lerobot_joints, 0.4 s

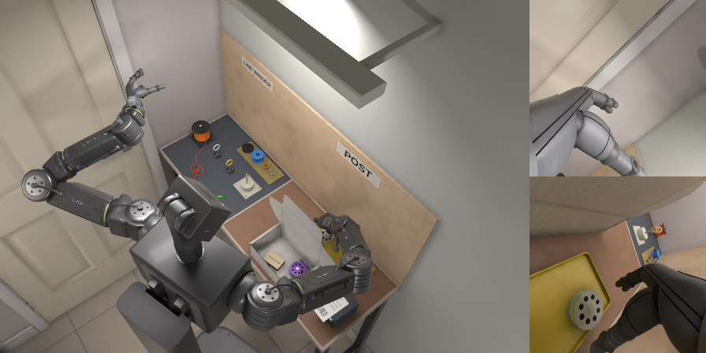R joints 70 30 -109 62 -53 26 86, 592 -126 73, 36 -4 -93, -1 100 -5, 79, tips 12 -7 104, 19 84 106, 5 85 105, -8 34 56, -18 33 50. L joints 82 112 -46 141 40 -70 160, 396 449 674, 100 -7 1, -7 -100 2, 81, tips 13 11 103, 20 -89 104, 5 -89 105, -8 -34 56, -18 -33 50. Torso joints 907. Base. Camera -267 -473 1644, 47 35 -81, 59 -81 -1
{"right_j1.pos": 69.8, "right_j2.pos": 29.5, "right_j3.pos": -109.2, "right_j4.pos": 62.5, "right_j5.pos": -52.7, "right_j6.pos": 25.7, "right_j7.pos": 86.3, "right_grip.pos": 98, "right_thumb_x.pos": 12.3, "right_thumb_y.pos": -7.0, "right_thumb_z.pos": 104.3, "right_index_x.pos": 19.4, "right_index_y.pos": 83.7, "right_index_z.pos": 106.0, "right_middle_x.pos": 5.4, "right_middle_y.pos": 85.4, "right_middle_z.pos": 105.5, "right_ring_x.pos": -8.3, "right_ring_y.pos": 33.6, "right_ring_z.pos": 55.8, "right_little_x.pos": -18.3, "right_little_y.pos": 33.0, "right_little_z.pos": 50.0, "left_j1.pos": 82.3, "left_j2.pos": 111.7, "left_j3.pos": -45.9, "left_j4.pos": 141.1, "left_j5.pos": 39.5, "left_j6.pos": -70.2, "left_j7.pos": 160.0, "left_grip.pos": 100, "left_thumb_x.pos": 12.7, "left_thumb_y.pos": 10.6, "left_thumb_z.pos": 103.2, "left_index_x.pos": 19.8, "left_index_y.pos": -88.9, "left_index_z.pos": 104.3, "left_middle_x.pos": 5.3, "left_middle_y.pos": -89.5, "left_middle_z.pos": 105.3, "left_ring_x.pos": -8.4, "left_ring_y.pos": -33.5, "left_ring_z.pos": 55.5, "left_little_x.pos": -17.9, "left_little_y.pos": -32.6, "left_little_z.pos": 50.3, "t1.pos": 907.4, "forward.pos": 0.0, "left.pos": 0.0, "turn_left.pos": 0.0}

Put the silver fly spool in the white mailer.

{"right_j1.pos": 61.0, "right_j2.pos": 24.0, "right_j3.pos": -102.5, "right_j4.pos": 49.6, "right_j5.pos": -49.6, "right_j6.pos": 28.2, "right_j7.pos": 75.4, "right_grip.pos": 84, "right_thumb_x.pos": 12.3, "right_thumb_y.pos": -1.2, "right_thumb_z.pos": 104.2, "right_index_x.pos": 19.4, "right_index_y.pos": 82.8, "right_index_z.pos": 105.0, "right_middle_x.pos": 5.4, "right_middle_y.pos": 79.8, "right_middle_z.pos": 105.4, "right_ring_x.pos": -8.3, "right_ring_y.pos": 33.6, "right_ring_z.pos": 55.8, "right_little_x.pos": -18.0, "right_little_y.pos": 33.1, "right_little_z.pos": 49.4, "left_j1.pos": 82.3, "left_j2.pos": 111.8, "left_j3.pos": -45.9, "left_j4.pos": 141.1, "left_j5.pos": 39.5, "left_j6.pos": -70.2, "left_j7.pos": 160.0, "left_grip.pos": 100, "left_thumb_x.pos": 12.6, "left_thumb_y.pos": 10.3, "left_thumb_z.pos": 103.3, "left_index_x.pos": 19.9, "left_index_y.pos": -89.0, "left_index_z.pos": 104.3, "left_middle_x.pos": 4.8, "left_middle_y.pos": -89.5, "left_middle_z.pos": 105.3, "left_ring_x.pos": -8.6, "left_ring_y.pos": -33.8, "left_ring_z.pos": 55.8, "left_little_x.pos": -17.6, "left_little_y.pos": -32.8, "left_little_z.pos": 50.7, "t1.pos": 907.5, "forward.pos": 0.0, "left.pos": 0.1, "turn_left.pos": 0.0}
